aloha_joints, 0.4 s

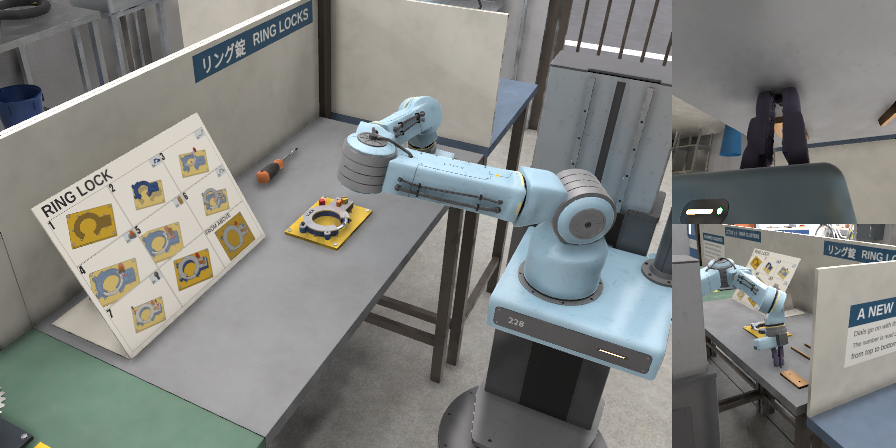R joints 60 79 -88 123 60 78 -22, -149 -387 864, -28 1 -96, -3 -100 0, 8. Torso joints 497. Camera 1214 113 1679, -73 -40 -55, -48 88 0
[1.043, 1.374, -1.536, 2.149, 1.039, 1.361, -0.388, 0.12, 0.497]

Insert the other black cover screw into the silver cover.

[1.043, 1.368, -1.540, 2.145, 1.030, 1.363, -0.383, 0.00, 0.497]
